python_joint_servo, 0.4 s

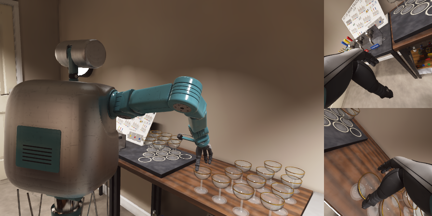R joints 70 129 -100 128 53 -24 47, 240 -552 130, 0 0 -100, 93 -38 0, 96, tips 15 -9 124, 21 103 125, 4 104 125. L joints 39 35 -68 142 8 -107 74, 347 115 91, 0 0 -100, -100 0 0, 88, tips 15 5 124, 21 -98 125, 4 -98 125. Torso joints 314. Base. Camera -773 -573 555, 96 22 -16, 23 -97 4
right.servo_j([1.227, 2.257, -1.740, 2.228, 0.917, -0.414, 0.814])
right.gripper.move(0.096)
right.move_thumb(0.015, -0.009, 0.124)
right.move_index(0.021, 0.103, 0.125)
right.move_middle(0.004, 0.104, 0.125)
left.servo_j([0.681, 0.616, -1.182, 2.473, 0.146, -1.864, 1.296])
left.gripper.move(0.088)
left.move_thumb(0.015, 0.005, 0.124)
left.move_index(0.021, -0.098, 0.125)
left.move_middle(0.004, -0.098, 0.125)
torso.move(0.314)
base.move(0.000, 0.000, 0.000)

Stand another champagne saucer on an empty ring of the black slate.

right.servo_j([1.236, 2.264, -1.745, 2.226, 0.940, -0.417, 0.786])
right.move_thumb(0.015, -0.010, 0.124)
right.move_middle(0.005, 0.103, 0.125)
left.servo_j([0.682, 0.615, -1.182, 2.474, 0.146, -1.866, 1.296])
